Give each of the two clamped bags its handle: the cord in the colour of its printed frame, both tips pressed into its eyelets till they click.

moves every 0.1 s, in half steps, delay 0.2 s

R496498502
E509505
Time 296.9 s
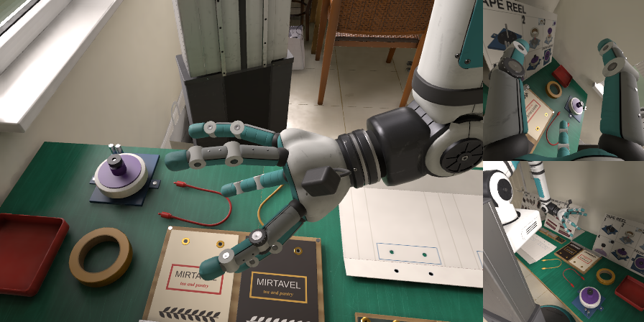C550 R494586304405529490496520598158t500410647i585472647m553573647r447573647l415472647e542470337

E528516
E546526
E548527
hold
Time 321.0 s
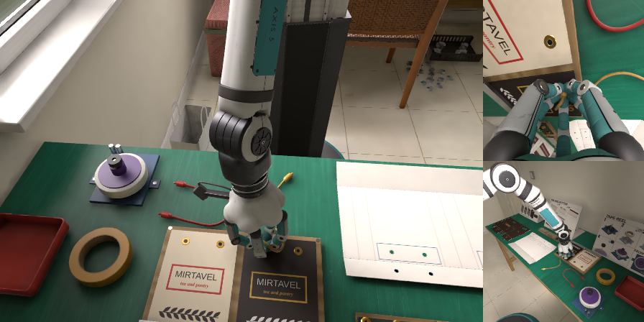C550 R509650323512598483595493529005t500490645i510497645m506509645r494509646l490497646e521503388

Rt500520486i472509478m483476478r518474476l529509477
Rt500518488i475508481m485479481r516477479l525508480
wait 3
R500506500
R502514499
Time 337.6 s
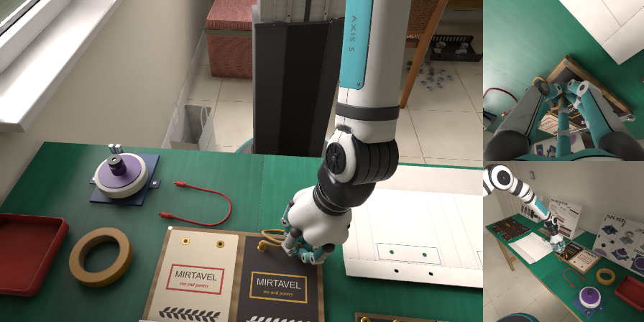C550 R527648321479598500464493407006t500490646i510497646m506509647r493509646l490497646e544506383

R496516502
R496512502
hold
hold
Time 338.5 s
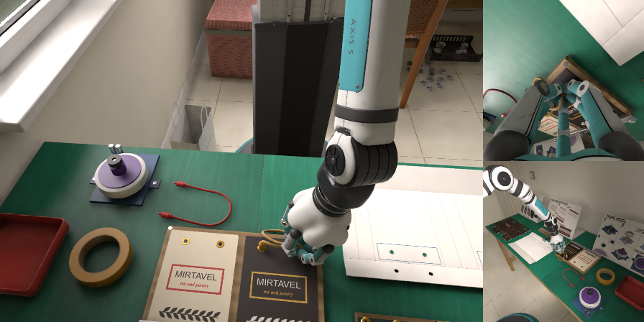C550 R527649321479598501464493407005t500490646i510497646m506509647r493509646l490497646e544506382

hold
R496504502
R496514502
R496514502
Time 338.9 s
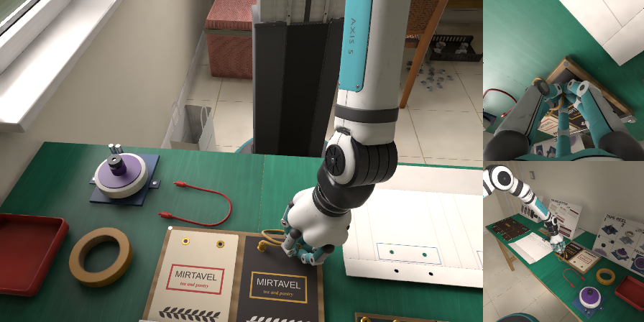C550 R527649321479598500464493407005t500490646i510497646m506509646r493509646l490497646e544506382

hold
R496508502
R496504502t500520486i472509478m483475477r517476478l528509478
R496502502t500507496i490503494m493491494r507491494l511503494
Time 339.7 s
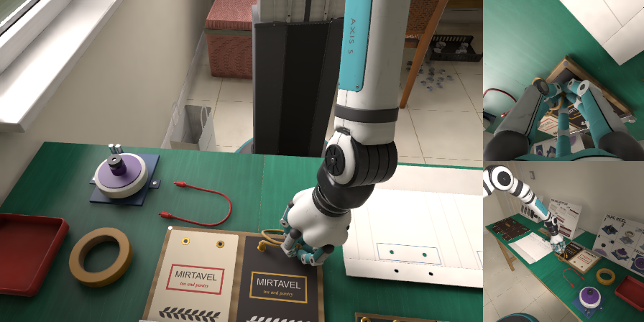C550 R527649321479598500464493407010t500488646i512496647m507511647r492511647l488496647e544506382

Rt500498499i502500499m501502499r499502499l498500499
Rt500494499i505498499m504505499r497505499l495499499
Rt500493500i506498500m504505500r496505500l494498499
Rt500496501m503503501r498503501l496498501
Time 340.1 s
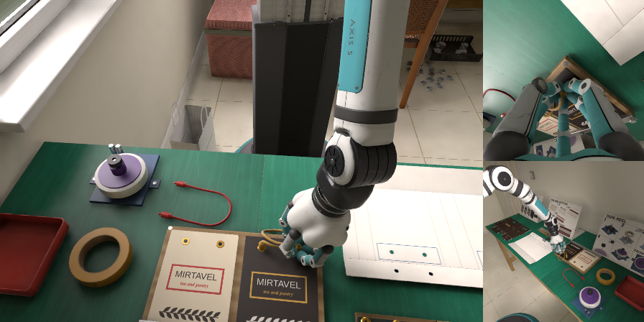C550 R527649321479598500464493407014t500485646i514496646m508512646r491512646l486496646e544507382

R499494503t500497501m502502501r498502501l497499501
R494474505t500496501i505498501m503503501r497503501l496498501
R485454510502496499500r498503500
R471448514505476497500l497499500
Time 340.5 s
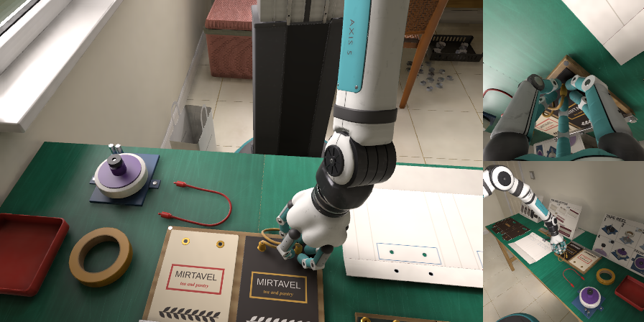C550 R526647321479598500464493407024t500480647i519494646m512516647r488516647l481494647e543504383

R459456520510454497500m501501500
R456470519513446498500
R458480518513444498500
R462486518513444498500
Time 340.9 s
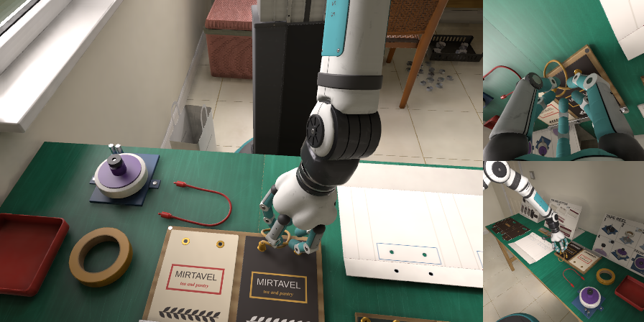C550 R518638325480598501492499400029t500477647i522493647m514518647r487518647l478493647e539496386

R462490518513446498500
R464492517511446499500
R466492517510444497500
R466494517512444497500
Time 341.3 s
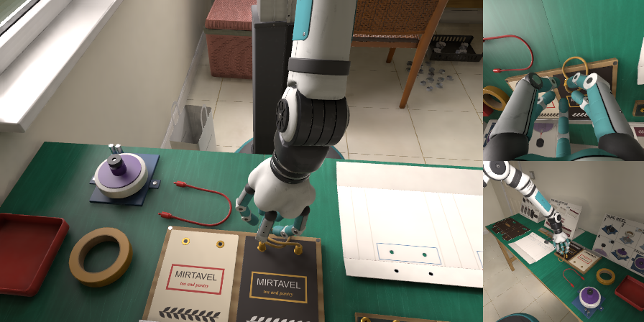C550 R510636328481598501534508406030t500477647i522493647m514518647r487519647l478493647e534493388

R466496517513446498500
R469498515511446499500
R469498515510444497500
R469498515510444497500
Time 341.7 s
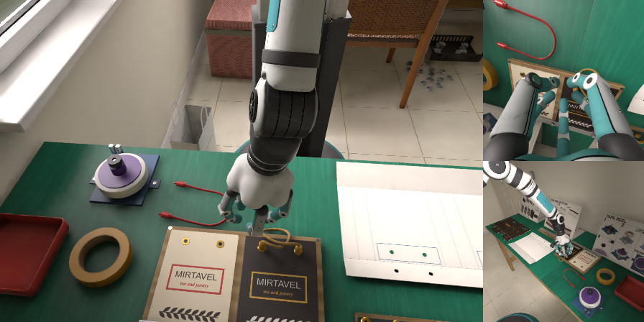C550 R503635331482598502570514430030t500477647i522493647m514518647r487519647l478493647e529492390

R467498514510444497500
R469498513510444497500
R469498515510446497500
R469500515510446497500
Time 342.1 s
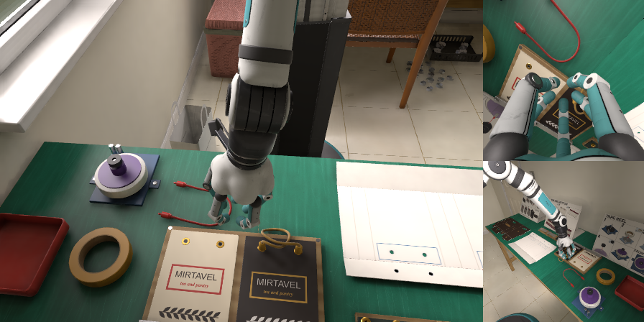C550 R496635334484599503593516468030t500477647i522493647m514518647r487519647l478493647e525492391

R468500516510444497500
R468500516508444498500
R466500517508444498500
R466500517509444496500
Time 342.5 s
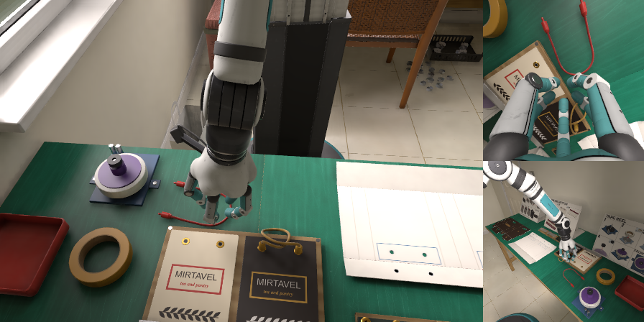C550 R489635337484599503598515511030t500477647i522493647m514518647r487519647l478493647e520492393

R466502517509444496500
R462504518508444498500
R460504519508446498500
R457506521509446496500
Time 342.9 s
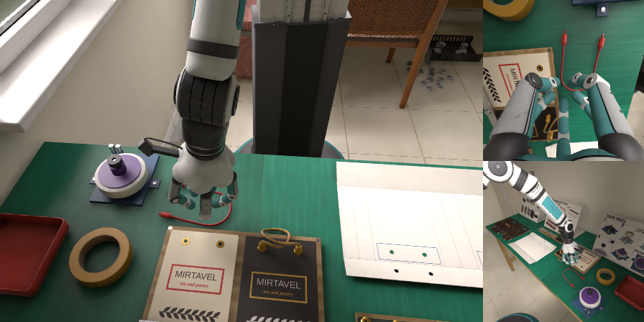C550 R481636341486599503585511552030t500477647i522493647m514518647r487519647l478493647e515493395

R454512524509446496500
R457514521505460497500
R466514517502476499500
R481510511
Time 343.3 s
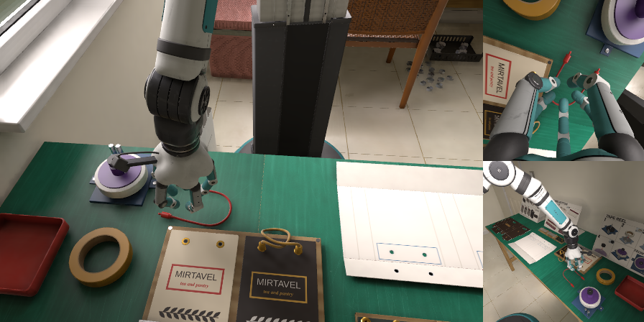C550 R471639345487599504560504580030t500477647i522493647m514518647r487519647l478493647e509495396

hold
hold
hold
hold
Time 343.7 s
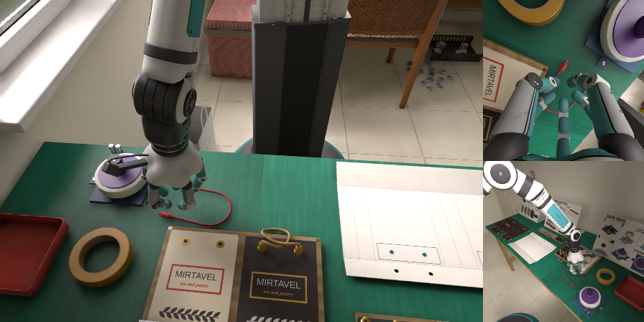C550 R468640346487599504556504583030t500477647i522493647m514518647r487519647l478493647e507497397

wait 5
R503496501
hold
R501498502
hold
R498500501t500501500i499500500m499499500r500499500
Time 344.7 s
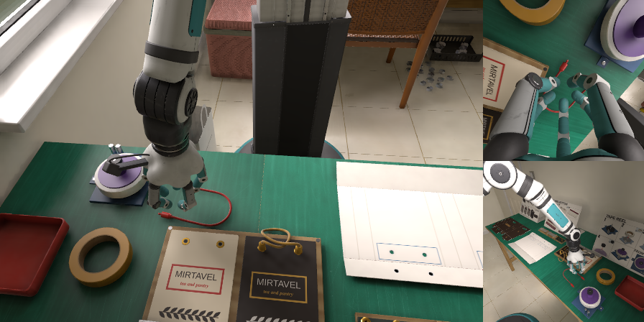C550 R468640346487599504556504582030t500477647i522493647m514518647r487519647l478493647e507496397

R493510499498496501500l501500500
R486522498496494502500
R479534497495492503500
R477540498492492502500
R483538497494492501500
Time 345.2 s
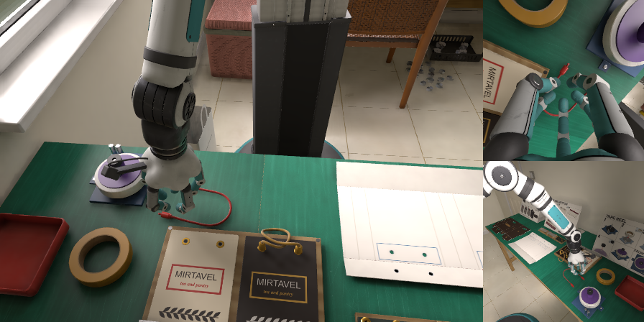C550 R466644345486599502554506584028t500478647i521493647m513517647r487518647l479493647e505501396

R490532498496494502500
R496524500
R499518503
R501512502
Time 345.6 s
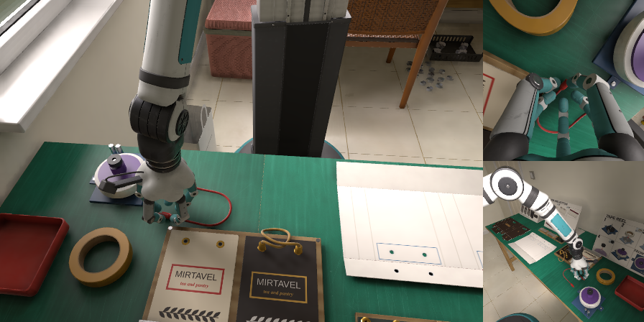C550 R462652344485599498549509586028t500478647i521493647m513517647r487518647l479493647e503507396

R501508502
Rt500504500i497501500m497497500r502497500l502500501
Rt500506500i495502500m497496500r503496500l503501501
Ri495502500m497495500l503501501
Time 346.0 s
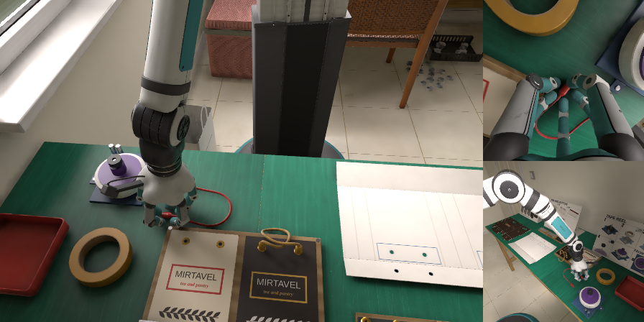C550 R462654344485599497549510587027t500478647i521493647m513517647r487517646l481494646e503509395

Rt500506500i495502500m496495500r502497501l504501501
Rt500506500i499500500m496495500r502497501l504501501
Rt500506499m496495499r499501500l500499500
Rt500506500m499498499
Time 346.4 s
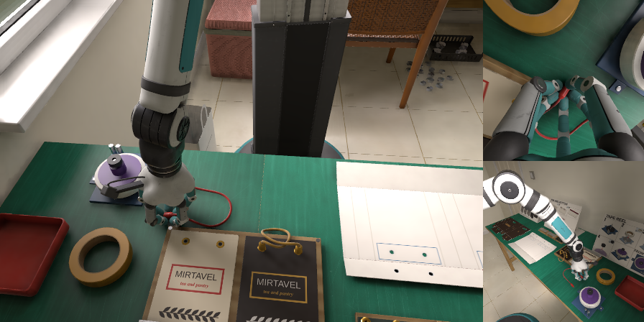C550 R462654344485599497549510587015t500485647i518494648m509512647r491513646l485496647e503509395

Rt500503498i493502497m497495497r502496498l505501498
Rt500505496i489504495m495492495r506492496l511503495
Rt500505496r506491496
R502502504l509503496
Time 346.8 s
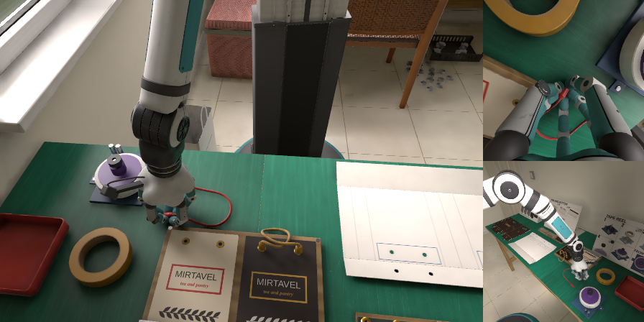C550 R462654344485599497549510586011t500488647i517494647m508511647r491513646l485496647e503509395

R502494504m495492495r504494497l508503496
R502482504
R502468504
R501458502
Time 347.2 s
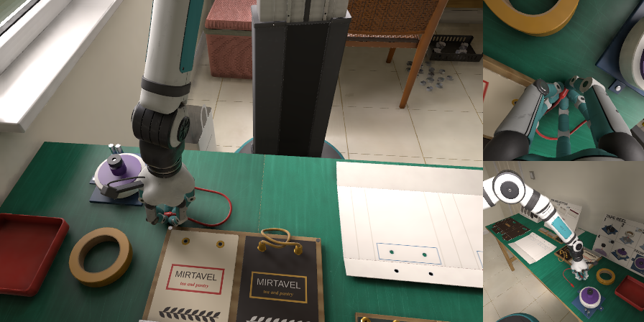C550 R462654344485599497549510586010t500488647i517494647m508511647r492512646l486496647e503507396

R501454502
R501454502
R501460502
R501472502
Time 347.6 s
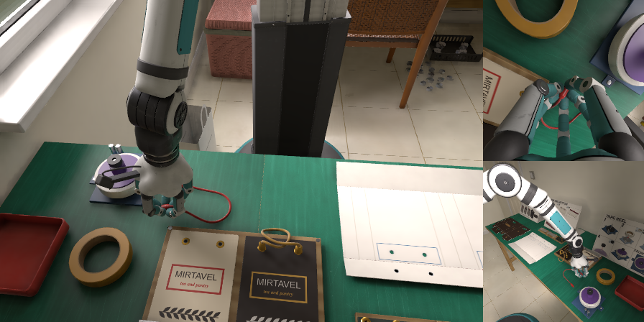C550 R462645344485599497549510586010t500488647i517494647m508511647r492512646l486496647e504500397

hold
hold
hold
hold
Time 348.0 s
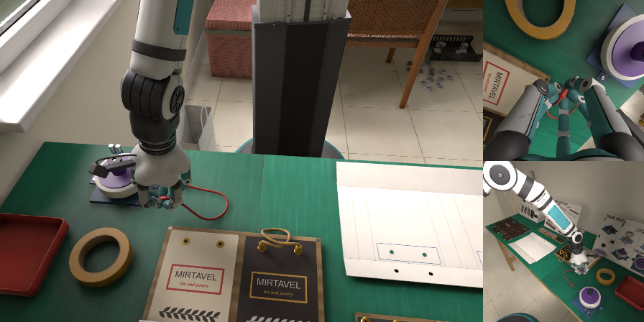C550 R462640344485599497549510586010t500488647i517494647m508511647r492512646l486496647e505497398

R517492494495496509500t500512493i482506489m489485489r510486490l517505490
R532486484493492517500t500521486i470510478m482475477r517476479l529509478
R534488483485494514500t500527480i463512469m478469468r521470470l536512469
R530492488477500507500m478469467
R526492490475502503500i468511472m478470468
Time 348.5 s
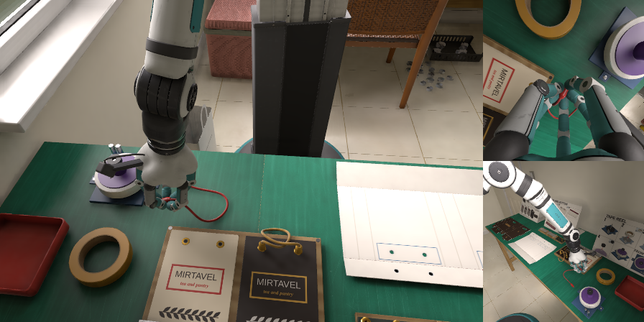C550 R466639342478597492545517588008t500489646i515494647m507510647r493511645l488496646e509493397

R528494489471506496500i469511473
R530496488464514484500
R528496489459518475500
R526496490459518471500
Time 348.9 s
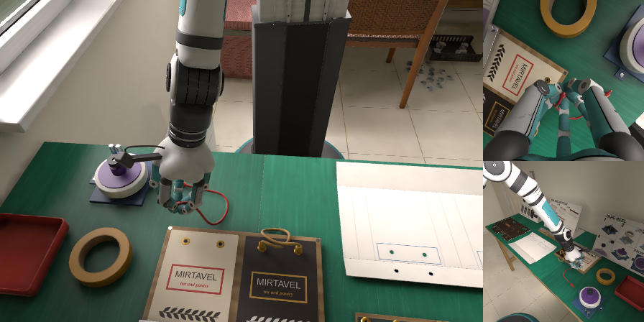C550 R473638338478594473549535580007t500490646i511495644m507509646r494511645l489496645e510489399

R524498490467512469500
R516500492479504470500
R514502493486498471500
R514500493488496470500
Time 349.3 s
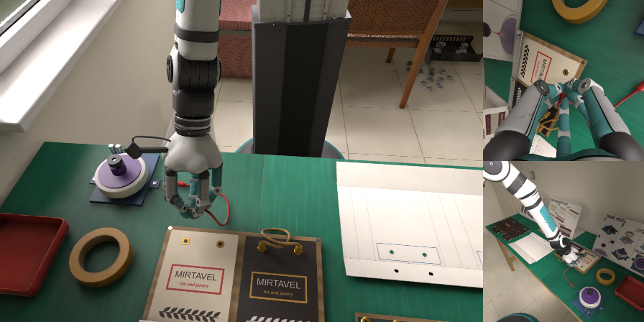C550 R478637335494587451565541564007t500490646i511495644m507509646r494511645l489496645e505490402

R512500492493494468500
R513502494500490467500
R514502493505488469500
R517502489513486472500
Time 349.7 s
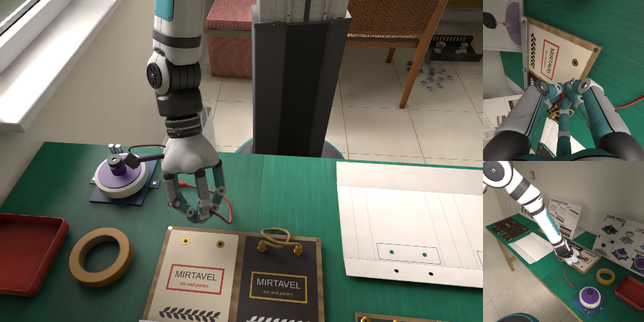C550 R482638332516582446571529564007t500490646i511495644m507509646r494511645l489496645e499495403

R518504487519482475500
R521508488526480481500
R523512487535478490500
R521516488537478498500
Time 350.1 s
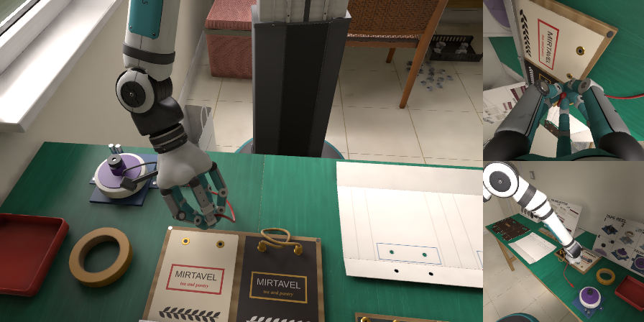C550 R486639330539582458566506575007t500490646i511495644m507509646r494511645l489496645e497504401

R515518490529484504500
R511514495518492505500
hold
hold
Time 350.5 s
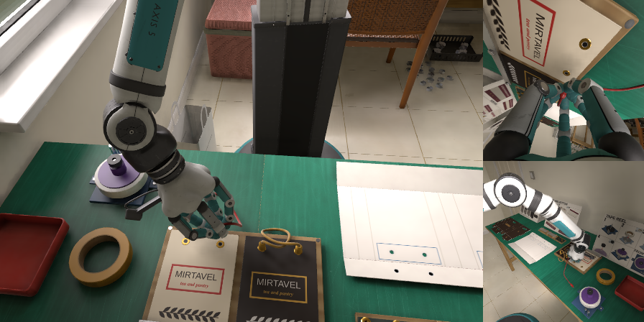C550 R490643328544589485556487582007t500490646i511495644m507509646r494511645l489496645e501513395

hold
hold
hold
hold
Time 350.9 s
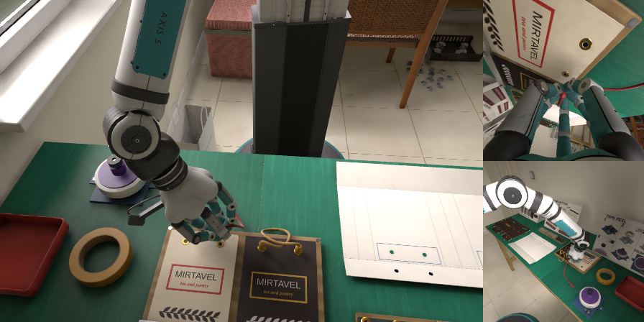C550 R490643328543589486555486582007t500490646i511495644m507509646r494511645l489496645e502513395

hold
R499500498497500495500
R497504495496498487500
R496506495496498482500
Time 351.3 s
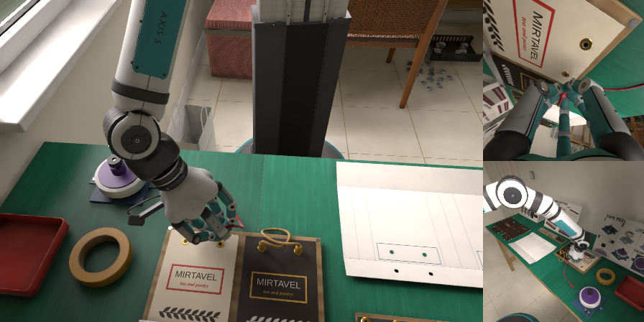C550 R490643327545588486555485582007t500490646i511495644m507509646r494511645l489496645e501514395

R496506495496498482500
R496506497496498487500
R499508498497500488500
R500508500
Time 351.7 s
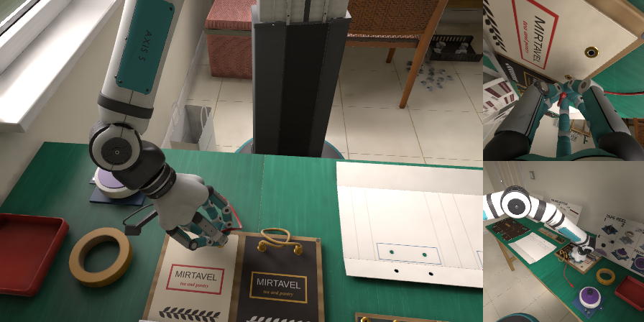C550 R490645326556582484552481584007t500490646i511495644m507509646r494511645l489496645e498524396

R501508502
R503506501
R503508501
R503510501
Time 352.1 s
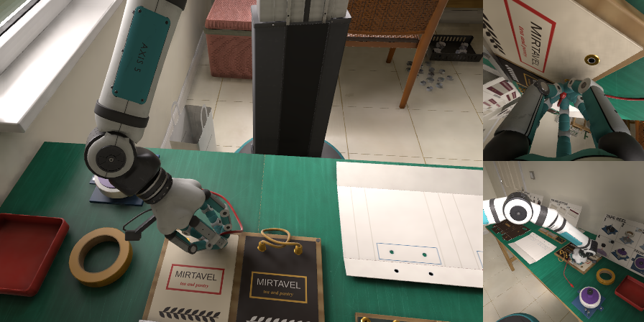C550 R490647326558580484551480584007t500490646i511495644m507509646r494511645l489496645e497528397

R505514502
hold
R505508502
hold
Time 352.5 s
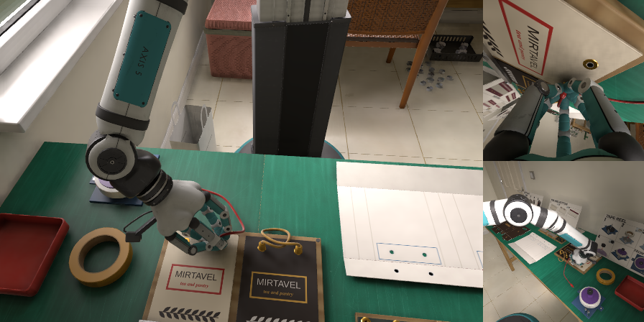C550 R489648326558580483551480584007t500490646i511495644m507509646r494511645l488496645e497529397

hold
R504504503
R504502503t500525481r519471472l533511471
Rt500518487i477509482m483477478r514477481l526508480
Rt500504496i493503495m494492493r504491494l509503494
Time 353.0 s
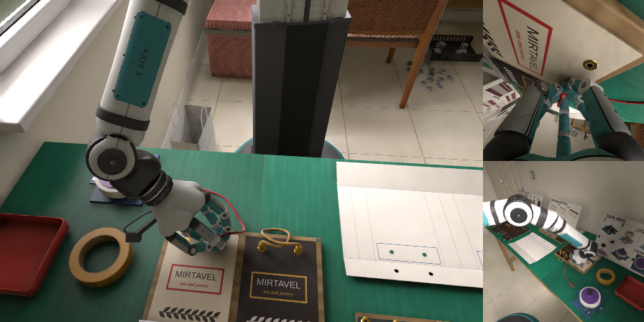C550 R489648326558580483551480584007t500490646i511495644m507509646r494511645l488496645e497529397

Rt500493501i505499502m503504500r496502501l496499501
Rt500492501i507499502m504506500r495504501l494498501
Rt500492501i507499503m505506500l494499501
R504500503t500496501i507499503m503504501r497503501
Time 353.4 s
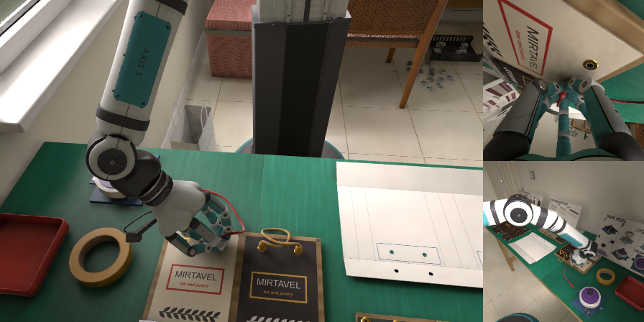C550 R489649326558580483551480584015t500484646i513495645m509512646r491513646l485495646e497529397

Rt500499500i508499504r499501501l499500500
R504500503501500502500t500501500i508499504m500500501
R505498502505500515500i509499504
R505496502509500529500m499499500r501499500
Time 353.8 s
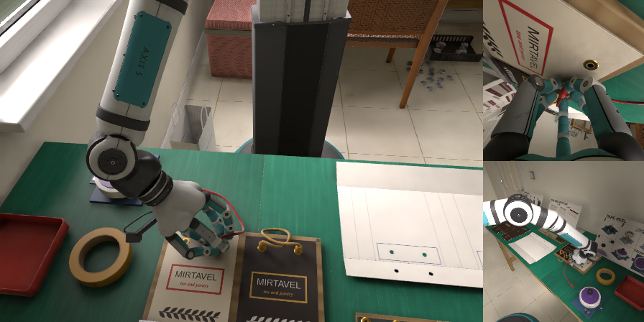C550 R489648325557580483551481584023t500481647i515495645m512516647r488516647l482494647e497529396

R507494501510500535500
R507492501509500538500i508498503
R505492502511500537500
R505494502509500533500i504498501
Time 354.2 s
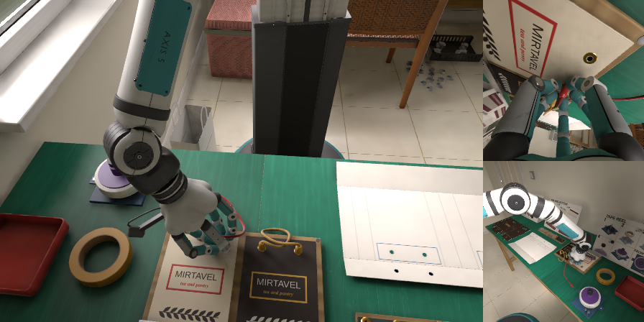C550 R490648325536593490556488582021t500481647i520495648m511515647r489515647l482494647e504516393

R504496500506500522500i497500499
Ri495501498
Ri494501498
Rt500502500i495501499m499498500r501498500l502500500
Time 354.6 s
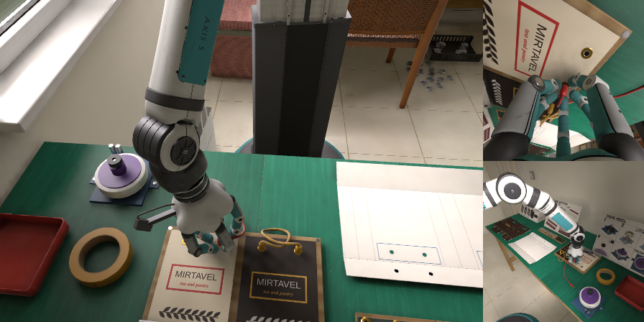C550 R490648325520598494557493582021t500481647i521494648m511515647r489515647l482494647e509511391

Rt500505500i493502499m497495500r503495500l505501500
Rt500505500
Rt500505500i494502500m496495500r504495500l505502500
Rt500505500i495502500m496495500r504495500l505502500
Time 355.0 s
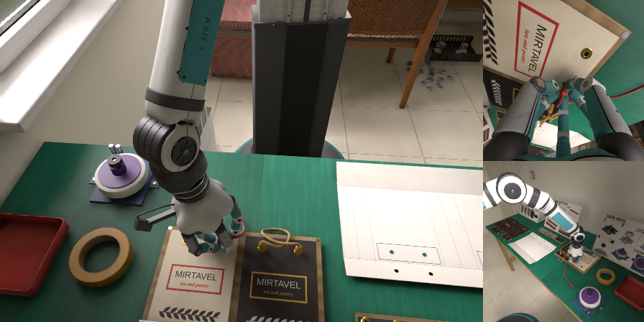C550 R490648325520598494557493582013t500485647i515495647m509512647r491511647l485495647e509511391

Rt500501500i495502500m496495500r501499500l505502500
Rt500507496i490503495m494491494r507491494l509503495
Rt500519489i475508483m484479482r516478482l524508483
Rt500528481i464512469m478469468r523469469l535512470
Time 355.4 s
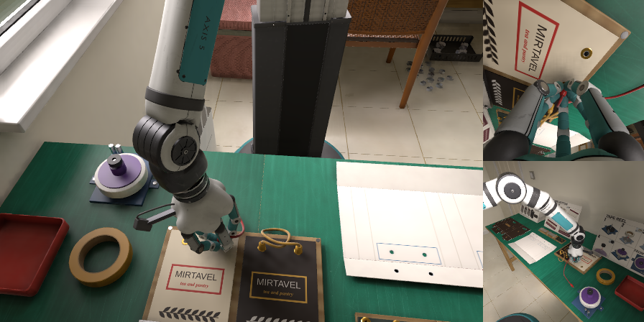C550 R490647326520598494557493582009t500487647i512496648m507509649r492510648l487496648e509511391

Rt500529478i462512465m476468464r524467464l537512466
Rt500528479i463512466r524467465
R503502501m477468465l536511467
R503508501
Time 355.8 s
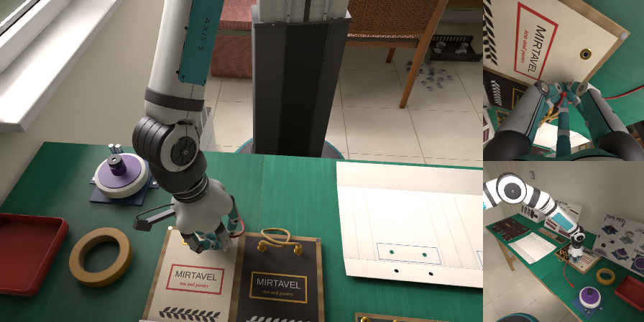C550 R490648326520598494557493582005t500489646i510497647m506509647r494509647l489497646e509512391

R503512501
R505518502
R505518502
R504516500
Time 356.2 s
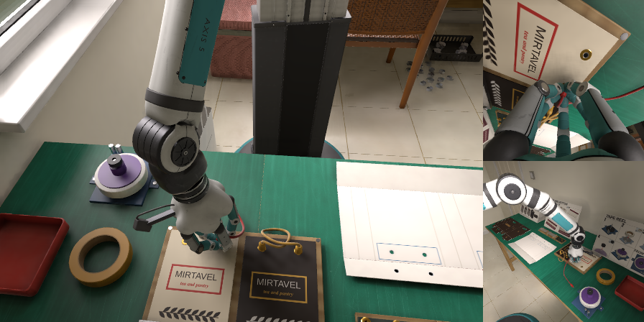C550 R490649326520598494557493582005t500489646i510497647m506509647r494509647l489497646e509513391

hold
hold
R504504500
R503498501
R503496501
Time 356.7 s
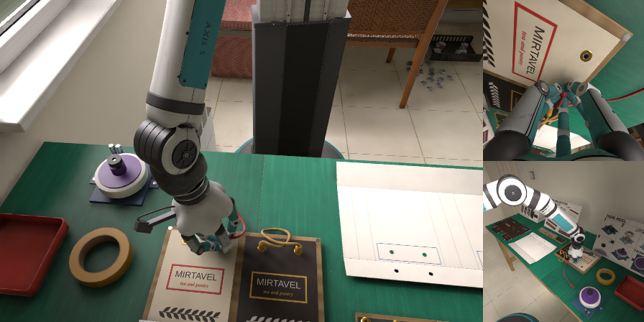C550 R489649326520598494557493582005t500490646i510497647m506509647r494509647l489497646e509513391

R503494501
hold
hold
R504504500
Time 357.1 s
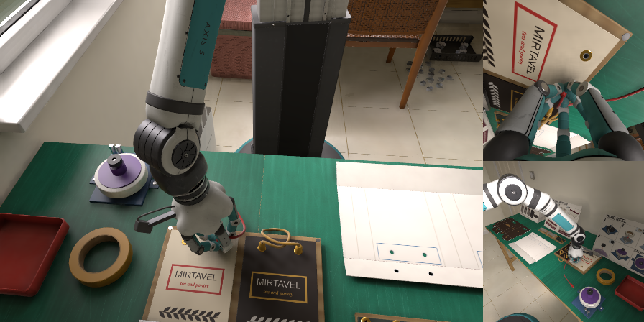C550 R490649326520598495557493582005t500489646i510497647m506509647r494509647l489497646e509513391

R504512500
R504514500
hold
R504508500
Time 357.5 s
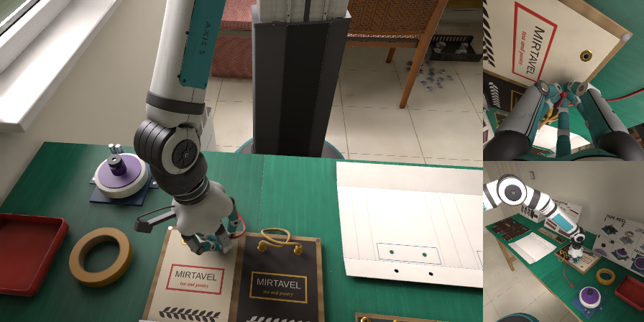C550 R489649326520598494557493582005t500490646i510497647m506509647r494509647l489497646e509513391

R504502500t500527480i464511467m477468466r523468466l535511468
Rt500520486i472508477m482476476r518475476l527509478
Rt500505495i491502492m494492491r506492491l509503492
Rt500493500i505498499m504505499r497504499l495498500
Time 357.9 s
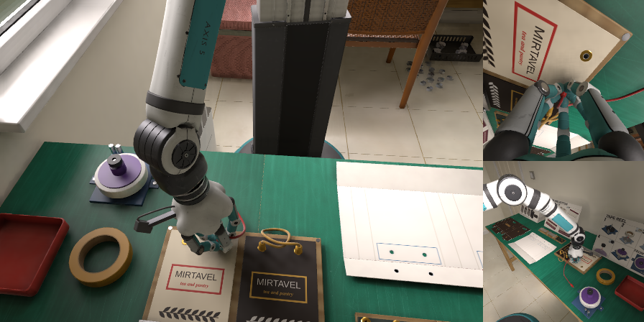C550 R489649326520598495557493582005t500489646i510497647m506509647r494509647l489497646e509513391

Rt500492501i507497500m505506500r495506500l493497501
Rt500492502i507497501m505507501r495507501l492497502
R502498504t500496501i506497501r496505501l495498501
Ri506497501m501501500r499501500l498500500
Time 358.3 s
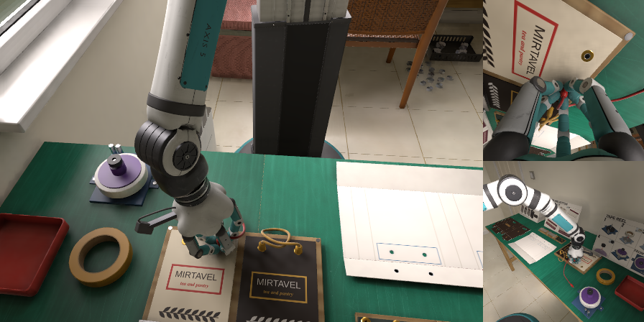C550 R490650325520598494557493582018t500483646i515495645m510514646r490514646l484494647e509513391

R499496503t500496501i506498502m500501500r499501500l499500500
R498476505t500493500i509497502m502503500r498503500l496499500
R497454512496502497500t500495500i509497502r498503500
R494450520481508489500t500498500i502500500l497499500
